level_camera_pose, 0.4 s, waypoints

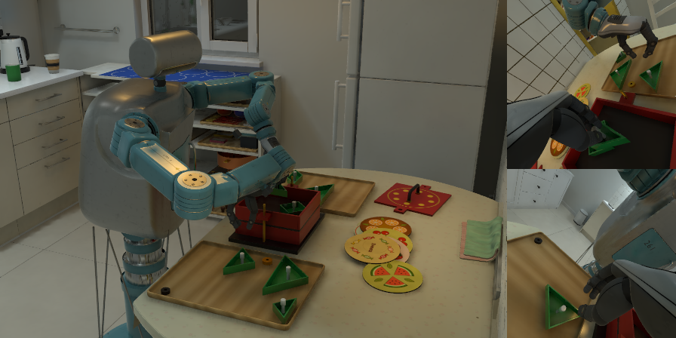R -33 716 1478, 1 100 1, -91 0 42, 21, tips 15 29 124, 24 65 125, 7 65 125. L 66 678 1711, 1 100 -1, -62 2 78, 3, tips 15 -37 124, 24 -55 126, 6 -57 125. Base. Camera 1614, 0 35 94, 100 1 0
R492679620501600501409500542021t500500500i500500500m500500500 L516669678501600499438502578003t500500500i500500500m500500500 B500500500

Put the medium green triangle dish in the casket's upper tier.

R491693618501600500408500540021 L517672674502600498433503574000t501494498i499505498m500503499
